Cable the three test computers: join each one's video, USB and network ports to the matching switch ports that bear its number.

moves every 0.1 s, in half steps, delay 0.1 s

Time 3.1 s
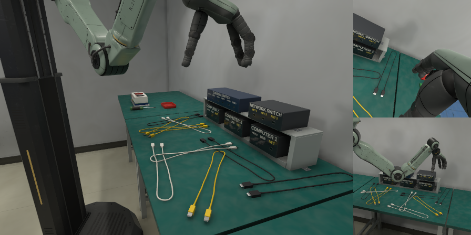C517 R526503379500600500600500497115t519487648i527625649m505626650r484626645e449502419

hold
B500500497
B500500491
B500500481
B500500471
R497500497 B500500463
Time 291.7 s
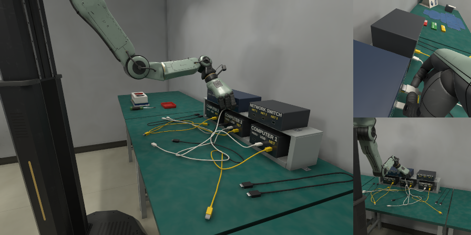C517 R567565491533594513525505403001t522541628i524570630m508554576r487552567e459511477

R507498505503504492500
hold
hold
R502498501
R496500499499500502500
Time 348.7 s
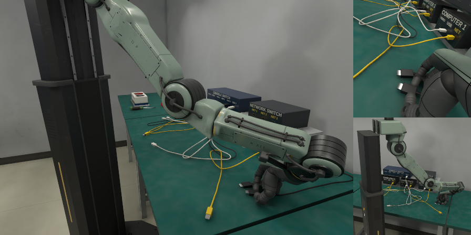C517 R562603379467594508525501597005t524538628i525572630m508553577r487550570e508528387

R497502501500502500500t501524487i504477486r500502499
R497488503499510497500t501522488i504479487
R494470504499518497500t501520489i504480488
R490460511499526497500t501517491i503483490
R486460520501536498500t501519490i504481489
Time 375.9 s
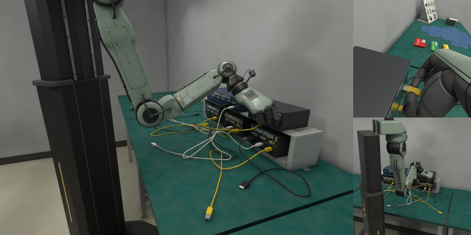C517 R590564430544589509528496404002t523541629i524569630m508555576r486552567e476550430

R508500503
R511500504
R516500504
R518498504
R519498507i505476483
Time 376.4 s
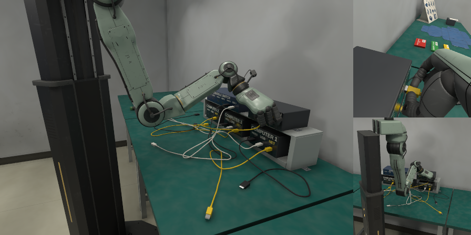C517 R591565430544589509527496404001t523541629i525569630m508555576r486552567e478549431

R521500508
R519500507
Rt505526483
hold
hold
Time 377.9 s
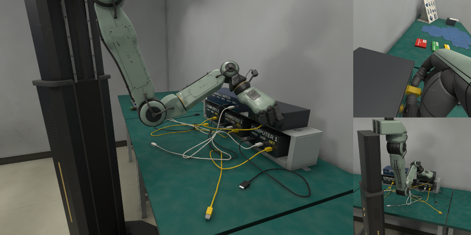C517 R592564431544589509527496404008t521537629i524573630m508555576r486552567e479549431

R484472492m500499507r500498506
R466454489m500500507r500499508
R440444491m500500507r500499507
R428452512502500501500i499500500m500499506r500499506
R432476552m500499505
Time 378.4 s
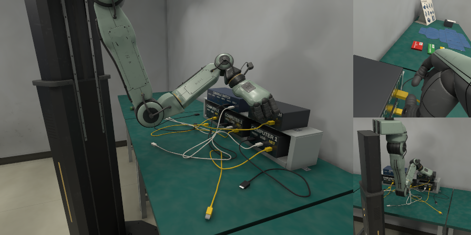C517 R584555429545589509527496404010t522536629i524576630m508554585r487549576e475550430

R444496582501498503500
R452510595
R455514599503498503500
R457514599504496501500
R457514599504496499500
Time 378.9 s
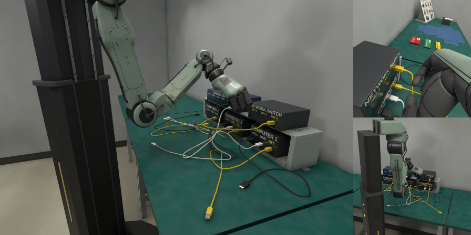C517 R568554450544589511528498404009t522536629i523576630m508552590r487549579e469551434

R457516601504494499500
R458516602504492499500
R459514600504492499500
R459514600504490499500
R459516600505488498500
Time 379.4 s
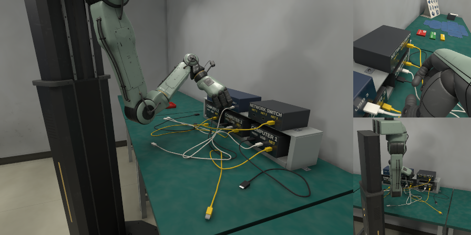C517 R557558478544588515533500406009t522536629i523576630m508552590r487549579e467550440

R459518600505490498500
R461520601504490499500
R465522600504492501500
R467530601504494501500
R471538598503498503500
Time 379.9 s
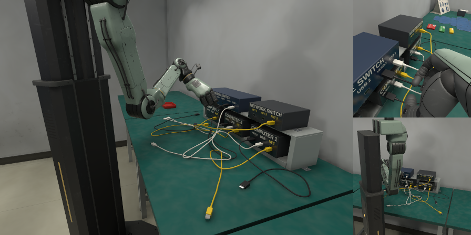C517 R546563505544587522541502409009t522536629i523576630m508552590r487549579e466548450

R473548592502504507500
R477556581499510508500
R482560566499514508500
R484562556501516509500
R487560546499516508500
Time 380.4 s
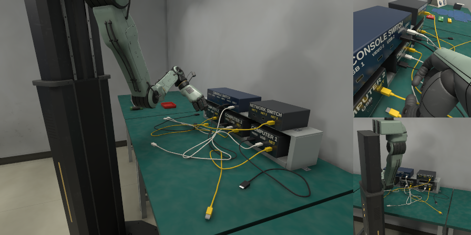C517 R539577529542589518534503406009t522536629i523576630m508552590r487549579e469541467

R493556538500516506500
R494548528501514504500
R497538520499510504500
R498524512
R499508504501502503500
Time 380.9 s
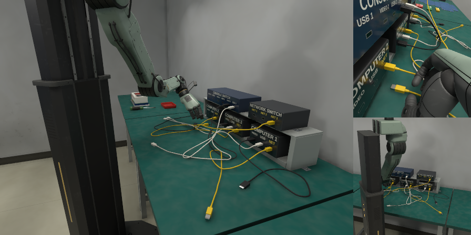C517 R537592538540591511520503402009t522536629i523576630m508552590r487549579e473532481

hold
hold
R502500501
R504506501
R508514501
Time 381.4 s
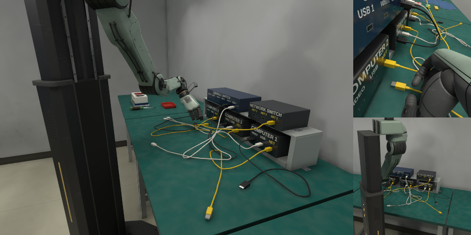C517 R537593538539591511519504402009t522536629i523576630m508552590r487549579e474531482

R516522497
R522526493
R523522483
R523514477
R520514482
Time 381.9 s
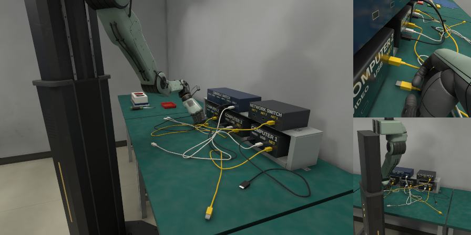C517 R541599537539591511519504402009t522536629i523576630m508552590r487549579e476530483

R514520490
R510520497
R506514502i500502501
R502508501
hold
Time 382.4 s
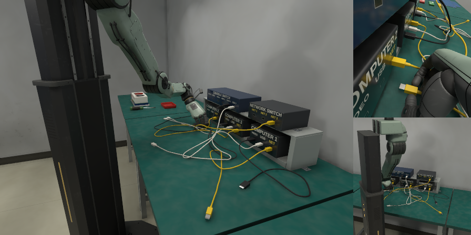C517 R545603535539591511519503402009t522536629i524576630m508553590r487549579e478529482

hold
R501504498500500500500t500501500i499500501
Rt500505500i500496501
hold
Ri501495500
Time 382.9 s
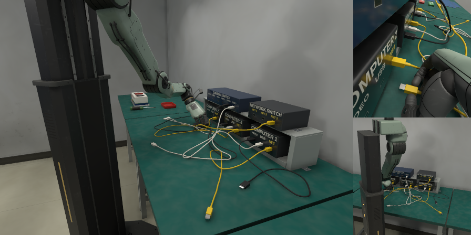C517 R545603534540591511519503402007t522538629i524575630m508553590r487549579e478529482

Ri501495500
Rt500497500i500499500
Rt501508496i501491496m500500498r500500499
Rt502519490i503482489m500499496r500500496
Rt503526485i505476485
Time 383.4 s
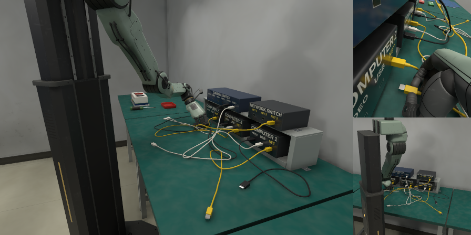C517 R545603534539591511519503402002t522540628i524570630m508553589r487549579e478529482

Rm500500496r500500497
Ri503476484m500500496r500500497
Rt504526485i504475483m500500496r500500497
Rm500500496r500501497
Rm500500496r500501497
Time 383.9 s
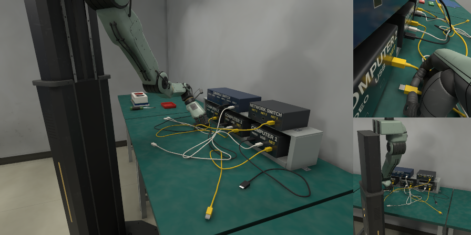C517 R545603534539591511519503402000t522542628i525570631m508552582r487549573e478529482

hold
Rm500501497r500501497
hold
R497502503
R485488507t504523487i504477485m500501499r500501499
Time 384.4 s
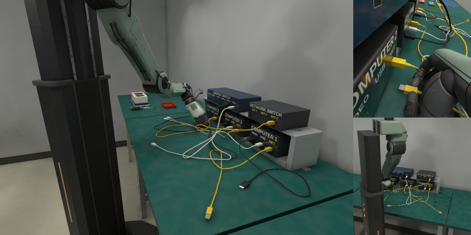C517 R545603534539591511519503402000t522542628i525570631m508553577r487551569e478529482

R471470511t504522488i504478486m500501499
R463448508500498500500t504520489i504479487m500501499r500501499
R459430502500496500500
R469432491501490498500
R487444478501482496500i504480488
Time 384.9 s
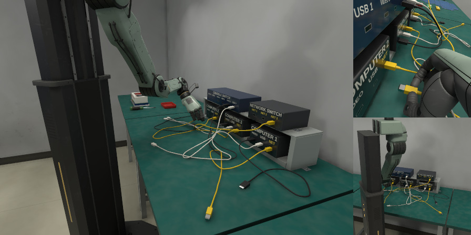C517 R537592536539591512521504402001t521542629i524570631m508554576r486552567e473533479

R496454469499478496500t503520489
R502454458499476496500
R509450448499476496500
R513450441499476496500
R517448430499480497500
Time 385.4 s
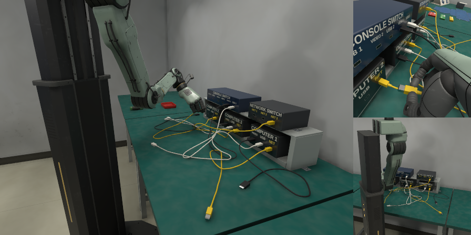C517 R536577527538590521541504409001t521542629i525569631m508554576r486552567e467543463

R522448416496486499500
R527454410496492499500
R527462408
R529470404498504499500
R529478402496508499500
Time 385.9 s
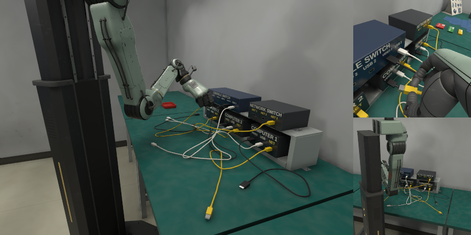C517 R542564504536590524552502414001t521542629i525569631m508554576r486552567e464549446

R529484402496510499500
R529486402498510499500
R529488402498512499500
R531492403497514501500
R534494402497516501500
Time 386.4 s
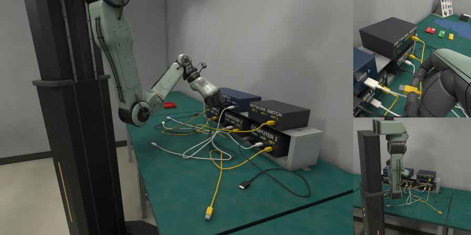C517 R550559477538590520544502410001t521542629i525569631m508554576r486552567e462552435

R534496402496516499500t504519490i503481488
R535496404496514499500
R539500406498514499500
R546508408498516499500
R554514422498514499500
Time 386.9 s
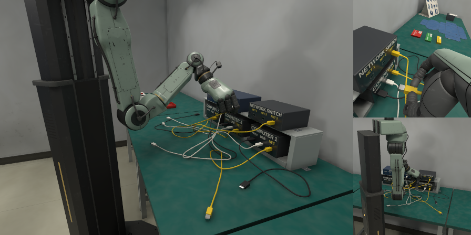C517 R560558450539591514532501405001t522542629i525569631m508554576r486552567e462552429

R558522459498510499500
R558524492
R548522509
R534516512
R517508506
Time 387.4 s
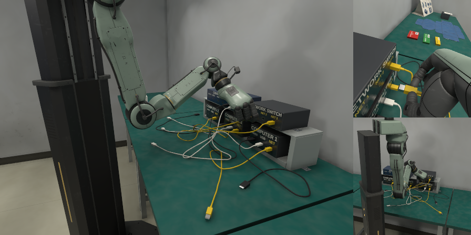C517 R574564440540591511525500403001t522542629i525569631m508554576r486552567e469551431

Rt503517491i503483490
Rt503513494i502487493m500500499r500500499
Rt502509496i502490495
hold
R504500501
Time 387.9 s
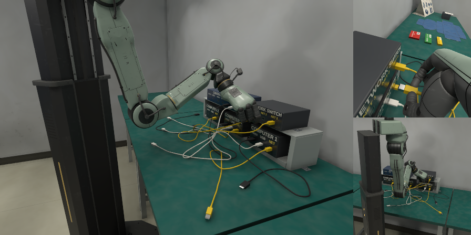C517 R576565440540591510525500403001t522542629i525569631m508554575r486552567e471551431

R511500504498500499500m500500501r500500501
R517500506499500497500
R517500506499500497500
R516498504499498497500
R514498503499498497500
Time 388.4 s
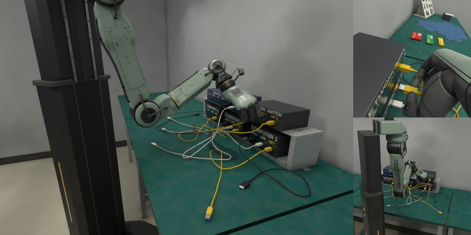C517 R580565441541590510525499403001t522541629i524569631m508554576r486552567e473550432

R510500502
R509500503
R509500503
R509500503
R509500503498504499500
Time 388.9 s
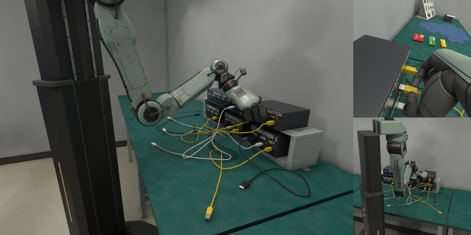C517 R583565442542590509526498403001t522541629i524569631m508554576r486552567e475550433

R507498505498510499500
R504496506500510500500t501512495i502489494
R503498503t502513494i503487493
Rt502515492i503485491
Rt503516491i503483490
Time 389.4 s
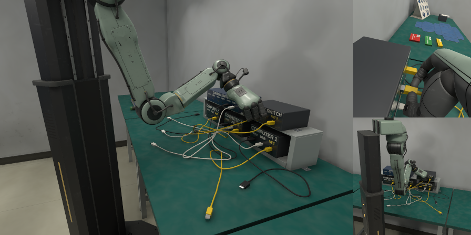C517 R584564443543590506520497402001t522542629i525569632m508554576r486552567e478549435

Rt503518490i502481488
Ri504482489
Rt502515492i503485491
Rt502517491i503483490
Rt502514493i503486492m500500499
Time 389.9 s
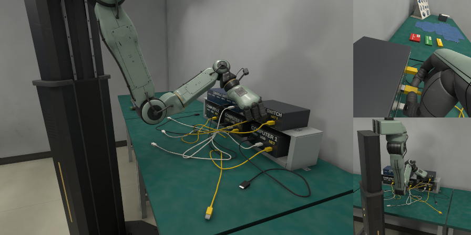C517 R584564443543590506520497402001t522542629i524569631m508554576r486552567e478549435

R502500501t502512494i502487493
R503500503t502515492i500483490
R505500504t502514493i501485491
R509500505t503516491i502483489m500500501
R512500507t503519489i503480487
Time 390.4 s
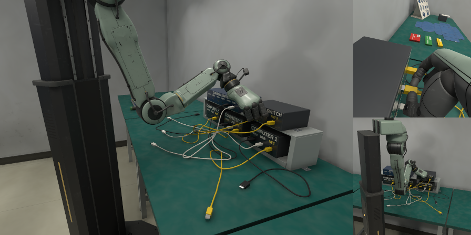C517 R585564443543590506520497402001t522542629i525570632m508554575r486552567e478549435

R516498508t504522488i505478486
R518498509t505524486i505476484
R517500511t507526484i506473481
R516500510
hold
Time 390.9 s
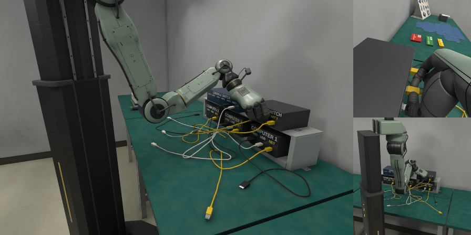C517 R587564444543590506520497402000t520543628i524570632m508554576r486552567e480548436

hold
Rt507524485i506474481
R504500506500500500500t504512494i503486492
R499500502t500499500i500499500
R497500501i499500500
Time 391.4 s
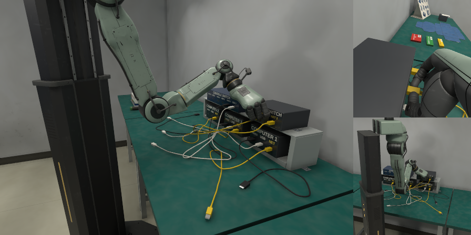C517 R587564444543590506519498402000t519543628i524570632m508554576r486552567e481548436

Ri499501500
Rt500499500i500501500
Rt500498500i500501499
Rt501495500i500504499m500500501r500499501
Rt502496500i500504498m500499506r500498506
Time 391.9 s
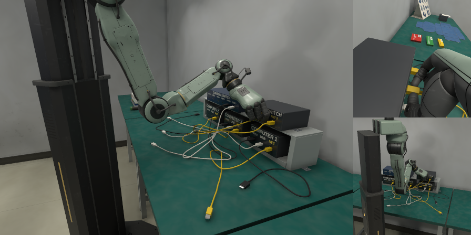C517 R587564444543590506520498402004t519540628i524573632m508554576r486552567e480548436

Rt502498500m500498509r500497508
R496492499t502499500m500498509r500498508
R485474494t501498501i499501500m500500507r500499506
R472460490i500501500
R461454486t500498500m499500503r500500502
